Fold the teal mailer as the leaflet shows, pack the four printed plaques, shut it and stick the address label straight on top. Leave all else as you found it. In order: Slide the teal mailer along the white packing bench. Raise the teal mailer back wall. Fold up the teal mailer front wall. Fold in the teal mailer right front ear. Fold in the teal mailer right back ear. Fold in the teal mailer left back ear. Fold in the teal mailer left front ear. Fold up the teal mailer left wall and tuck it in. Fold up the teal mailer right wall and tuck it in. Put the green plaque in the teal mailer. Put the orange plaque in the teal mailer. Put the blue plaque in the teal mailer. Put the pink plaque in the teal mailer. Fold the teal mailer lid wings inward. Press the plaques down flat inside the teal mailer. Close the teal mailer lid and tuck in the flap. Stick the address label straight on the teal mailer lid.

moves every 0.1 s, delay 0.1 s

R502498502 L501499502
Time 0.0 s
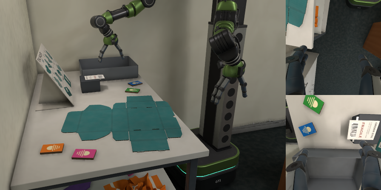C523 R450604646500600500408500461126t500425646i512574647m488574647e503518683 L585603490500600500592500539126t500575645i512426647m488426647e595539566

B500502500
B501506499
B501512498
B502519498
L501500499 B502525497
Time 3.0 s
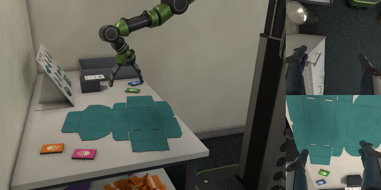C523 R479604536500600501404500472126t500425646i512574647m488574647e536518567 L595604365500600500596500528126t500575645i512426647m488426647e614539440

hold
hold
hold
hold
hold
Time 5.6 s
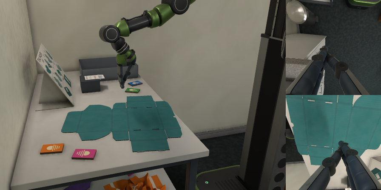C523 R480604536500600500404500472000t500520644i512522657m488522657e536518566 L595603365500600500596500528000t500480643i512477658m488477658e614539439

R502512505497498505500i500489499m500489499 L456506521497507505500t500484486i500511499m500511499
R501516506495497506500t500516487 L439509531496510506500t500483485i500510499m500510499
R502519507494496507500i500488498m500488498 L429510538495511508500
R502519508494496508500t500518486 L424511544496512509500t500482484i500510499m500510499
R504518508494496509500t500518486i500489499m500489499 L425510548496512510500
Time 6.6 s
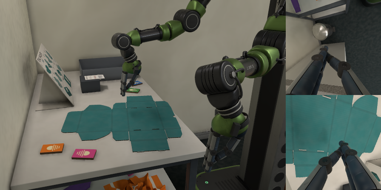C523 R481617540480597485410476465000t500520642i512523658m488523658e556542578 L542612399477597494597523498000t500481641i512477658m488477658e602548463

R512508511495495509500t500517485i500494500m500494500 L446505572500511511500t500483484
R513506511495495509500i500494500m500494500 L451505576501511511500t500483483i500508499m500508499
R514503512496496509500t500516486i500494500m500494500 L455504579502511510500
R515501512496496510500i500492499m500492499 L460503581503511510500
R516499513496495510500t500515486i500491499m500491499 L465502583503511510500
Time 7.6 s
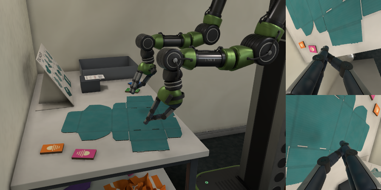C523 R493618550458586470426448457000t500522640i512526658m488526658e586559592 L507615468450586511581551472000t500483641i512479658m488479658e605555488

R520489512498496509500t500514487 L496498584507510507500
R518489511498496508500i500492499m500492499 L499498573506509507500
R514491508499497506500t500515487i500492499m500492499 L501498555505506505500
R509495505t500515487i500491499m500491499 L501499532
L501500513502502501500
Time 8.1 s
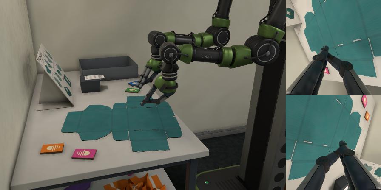C523 R500614554450579465435439455000t500519641i512523658m488523658e598561597 L505614500445580524572561467000t500483641i512479658m488479658e610557494

Rt500515487
hold
Rt500515488
Rt500515487
hold
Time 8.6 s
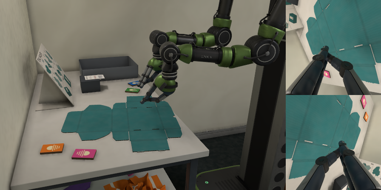C523 R501614554450579465436439454000t500519641i512523658m488523658e598561597 L505614502444579526572561467000t500483641i512479658m488479658e610557494

R502498500 L502498500
L502498500
hold
hold
Rt500516486
R501503500e500504500 L501503500e499504500
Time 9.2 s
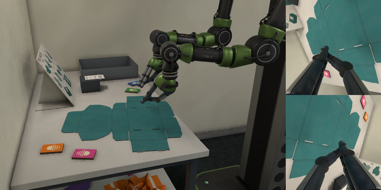C523 R501613554450579465436439454000t500519641i512522658m488522658e599561597 L505614502444579526572561467000t500483641i512479658m488479658e610557494

R501511501t500516487e500512500 L501511500e499511500
R501521501e500520500 L501520500e499520500
R501528500e500525500 L501528500e499525500
R501531500e500527500 L501531500e499526500
R501529500e500526500 L501530500e499526500
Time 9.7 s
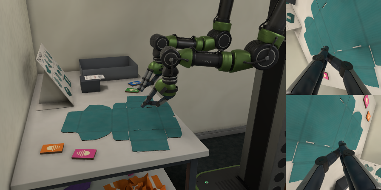C523 R501621555450579465436439454000t500519641i512522658m488522658e599569597 L505621502444579526571561467000t500483641i512479658m488479658e610565494

R501526500e500526500 L501526500e499526500
R501525500e499526500 L501525501e499526500
R501522500t500516486e499526500 L501522501e499526500
R501515500e499522500 L501515500e500522500
hold
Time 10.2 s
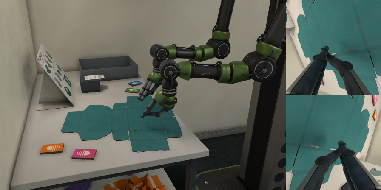C523 R501633555450579465436439454000t500519641i512522658m488522658e599580597 L505633502444579526571561467000t500483641i512479658m488479658e610576494

hold
R501500500t500516487
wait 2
Rt500516488
R501502500 L501502500
R499512499499500500500 L500512500
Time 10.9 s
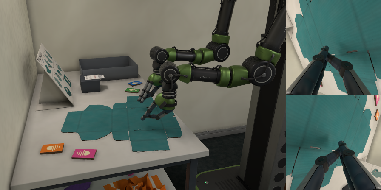C523 R501634555450579465436439454000t500519641i512522658m488522658e599581597 L505634502444579526572561467000t500483641i512479658m488479658e610578494

R498523498 L499523500500499501500
R497529498t500516487 L499528499
R498528499 L499528499
R500521500 L500521499
R502514500 L502514500
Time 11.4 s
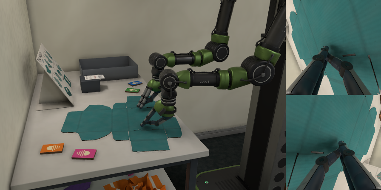C523 R500644554450579464435438455000t500519641i512522658m488522658e597581596 L504644502444579526571562467000t500483641i512479658m488479658e609577494

R504507501t500516486 L505507501t500482484i500507499
R506506502500499500500 L509507502500499499500i500509499m500508499
R513505504501497499500i500491499m500490499 L519506505500497498500i500511499m500510499
R522504506501495499500t500515488i500489499m500489499 L532506508500495498500t500483485i500513498m500512498
R533504509501493499500i500487498m500486498 L546505511500494498500m500514498
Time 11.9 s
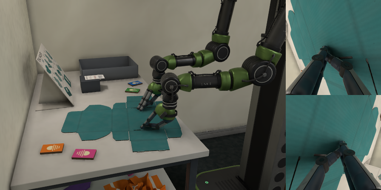C523 R501645554449578463437437454000t500520640i512525658m488525658e600582598 L507645502442577525571563469000t500481639i512476658m488476658e614579495

R540504511501492498500i500485497m500486497 L556505513500493498500
R544504512501491498500i500487497m500487497 L561505515500492498500t500486487m500515498
R544504511501491498500i500489498m500489498 L561505515500491498500i500517498m500517498
R542504511501491498500t500512490i500488497m500488497 L559505514500491498500t500487488i500518497m500519497
R538504510501491499500i500485497m500485497 L554505513500492498500i500521496m500522495
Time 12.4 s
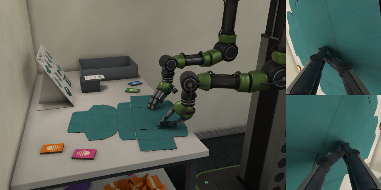C523 R517645558454578457443437447000t500523639i512524657m488524657e615582603 L529645508439577518574564478000t500480638i512475658m488475658e638582495

R531504508501493499500t500511491i500483496m500483496 L544505511500494498500i500524494m500524494
R524504506501495499500i500481495m500480495 L534505508500496497500m500527492
R515504504501497498500i500481495 L521506504t500487489i500523493m500527491
Ri500478495m500478495 L512506501i500524492m500528491
Rt500510491 Li500525491m500531489
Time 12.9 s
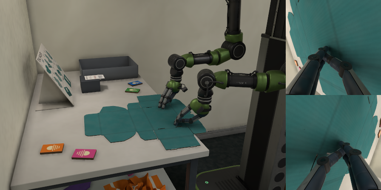C523 R527645560457577453448437443000t500523639i512522656m488522656e622581606 L543645512438577514575564484000t500479638i512480656m488480656e649581493

Ri500477495m500477495 Lt500488490i500526491m500528491
Rt500510490i500476495m500476495 Li500527491m500529490
Ri500475495m500475495 Li500527491m500529490
R502501502i500474494m500474494 L505503499i500528491m500530489
R501496501i500474494m500473493 L503497498499500497500t500488491i500529491m500531489
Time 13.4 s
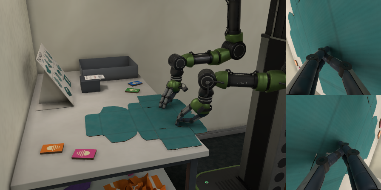C523 R528645560458577453448437443000t500521639i512520657m488521657e622581606 L543644512438577514575564484000t500479638i512483655m488483655e649581493

R496492499502502499500t500512490i500473493m500473493 L495493495499502497500i500530491m500531489
R487491495501505499500i500484497m500484497 L482492491499504498500t500488490i500513498m500520494
R481495493501507499500t500514488i500498500m500499500 L472495489500506499500t500487489i500502502m500503500
R481502492500506499500t500514488i500502501m500502501 L470502489500506500500t500487488i500499502m500498502
R486508494500505500500i500502501m500502501 L477508491500504500500i500498501m500499502
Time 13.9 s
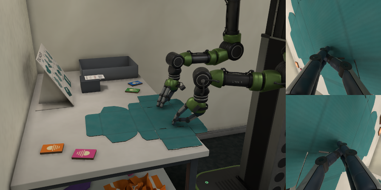C523 R522643559456579457444438445000t500520639i512521657m488520657e617582604 L535643508440578517576562479000t500480639i512480658m488483656e641582494

R493511496 L488511495i500506499
R499509499i500498500m500500501 L497510498t500488490i500507499
R502506501500500500500t500512490i500496499m500497500 L503508500i500506499m500506499
R506505502500498499500i500494499m500493499 L509507503500499499500i500509498m500508498
R512504505501496499500i500491498m500491498 L517506507500497498500t500489491i500512497m500511497
